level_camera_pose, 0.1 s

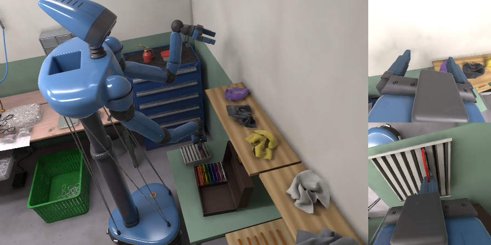R -23 1410 1329, 0 100 0, 97 0 24, 4. L 106 720 1572, 92 37 -9, -9 0 -100, 94. Base. Camera 1463, -6 66 75, 100 9 0
R494852582500600500597500524004 L526680643592537491491500400094 B500500500

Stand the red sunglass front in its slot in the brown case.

R494848582500600500597500524005
